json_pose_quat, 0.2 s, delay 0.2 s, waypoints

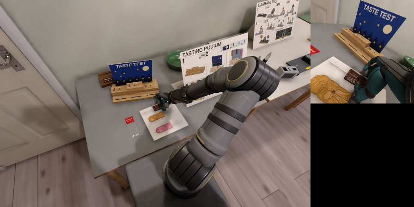R 429 -70 26, -2 34 -94, 100 5 0, 28, tips 13 11 91, 13 67 91, 5 37 63. Base. Head -23 55. Camera 5 130 722, 52 -22 -82, -39 -92 0
{"arm": {"position": [0.429, -0.070, 0.026], "rotation": [0.127, -0.678, -0.714, -0.120], "gripper": 0.028, "thumb": [0.013, 0.011, 0.091], "index": [0.013, 0.067, 0.091], "middle": [0.005, 0.037, 0.063]}, "base": [0.000, 0.000, 0.000], "head": [-0.398, 0.968]}

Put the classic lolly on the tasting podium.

{"arm": {"position": [0.431, -0.071, 0.018], "rotation": [0.129, -0.675, -0.717, -0.118], "gripper": 0.030, "thumb": [0.013, 0.010, 0.090]}, "base": [0.001, 0.000, 0.000], "head": [-0.395, 0.965]}
